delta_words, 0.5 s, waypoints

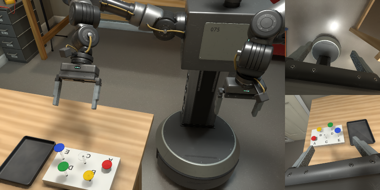R -206 489 527, -11 63 -77, -99 0 14, 110. L 304 546 551, 0 100 0, -100 0 9, 110. Camera 654, 0 65 76, 100 0 0

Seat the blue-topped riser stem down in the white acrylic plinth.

done
